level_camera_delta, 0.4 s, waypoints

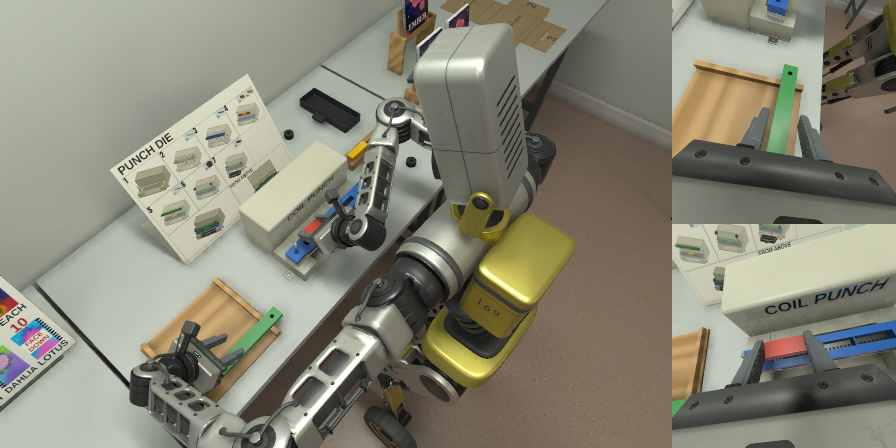R -62 931 612, -59 64 49, 64 0 77, 53. L -230 962 329, 46 69 55, 77 0 -64, 41. Base. Camera 1863, 0 83 55, 100 0 0

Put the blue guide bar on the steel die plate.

R500500500500500500490 L496508492500501500500 B500500500
